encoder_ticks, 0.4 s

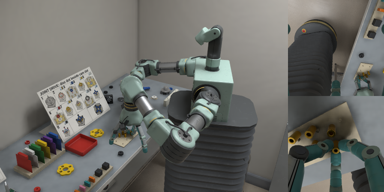R joints 80 15 -95 107 -134 103 48, 418 -5 30, 1 0 -100, -97 -22 -1, 10, tips 0 -13 147, 11 6 147, -11 6 147. L joints 110 78 -82 124 -126 142 15, 330 391 268, 1 0 -100, 94 34 0, 142, tips 0 82 147, 71 -41 147, -71 -41 147. Torso joints 338. Base. Camera 118 1382 1004, 15 -87 -47, -99 -17 1
2961,2222,963,3263,525,3215,2589,10,0,-13,147,11,6,147,-11,6,147,3303,2936,1112,3461,618,3658,2214,142,0,82,147,71,-41,147,-71,-41,147,338,0,0,2048

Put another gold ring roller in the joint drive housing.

3028,2231,999,3290,580,3262,2576,0,0,-2,142,-2,-1,139,2,-1,139,3303,2937,1112,3462,619,3658,2214,142,0,82,147,71,-41,147,-71,-41,147,338,0,0,2048
